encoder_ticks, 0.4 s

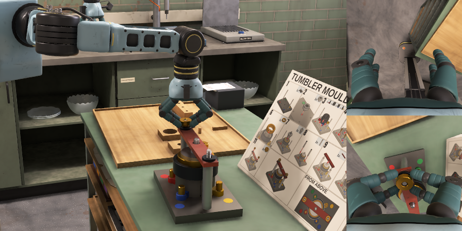R joints 76 121 -83 105 -85 83 -153, 245 -594 140, 0 0 -100, 75 -67 0, 19, tips 19 -18 109, 19 18 109, -19 18 109, -19 -18 109. L joints 100 36 -84 101 -79 100 -24, 453 114 247, 0 0 -100, 0 -100 0, 112, tips 19 66 131, 19 -66 131, -19 -66 131, -19 66 131. Torso joints 776. Base. Camera -579 -1435 576, 64 69 -32, 73 -68 1
2916,3419,1100,3245,1085,2993,302,19,19,-18,109,19,18,109,-19,18,109,-19,-18,109,3191,2462,1087,3194,1145,3184,1772,112,19,66,131,19,-66,131,-19,-66,131,-19,66,131,776,0,0,2048

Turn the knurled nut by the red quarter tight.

2914,3418,1101,3243,1086,2993,328,9,19,-13,109,19,13,109,-19,13,109,-19,-13,109,3191,2462,1087,3194,1145,3184,1772,112,19,66,131,19,-66,131,-19,-66,131,-19,66,131,776,0,0,2048
